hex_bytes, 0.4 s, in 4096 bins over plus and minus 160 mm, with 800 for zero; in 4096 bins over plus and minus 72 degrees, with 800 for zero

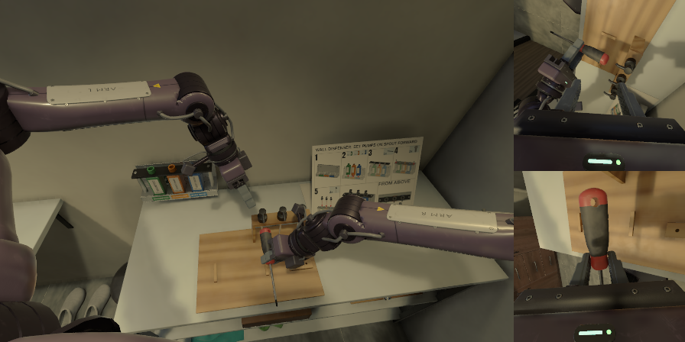R 36 641 260, -53 85 4, 84 51 18, 26. L -24 484 362, 38 90 -21, -27 33 91, 56. Base. Head 16 47. Camera 811, 0 73 68, 100 0 0

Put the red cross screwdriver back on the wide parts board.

75A82699A6C9814B2FFFF8A48808546C389EB217E5800800800800800
